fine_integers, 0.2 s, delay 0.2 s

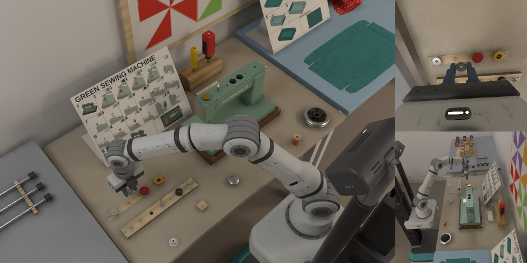R 519 434 851, 0 -1 -100, -1 -100 1, 26. Base. Camera -146 721 2079, 45 -41 -79, -67 -75 0
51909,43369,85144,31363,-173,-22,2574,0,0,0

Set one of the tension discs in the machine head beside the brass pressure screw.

52670,33894,92623,31349,-197,-46,0,0,0,1
